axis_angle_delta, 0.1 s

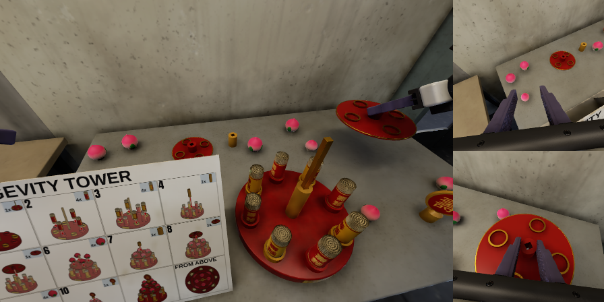R 642 -460 192, 66 24 -72, 34 -94 0, 33. L 394 397 296, 68 -12 -72, -17 -98 0, 50. Base. Head 0 44. Camera 152 0 490, 72 0 -69, 0 -100 0

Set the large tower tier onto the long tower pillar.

right position: -3.1 3.7 2.9; rotation: 0.00 0.00 1.00 6.5; gripper: 2.3
left position: 0.0 0.0 0.0
base: 0.0 0.0 0.0
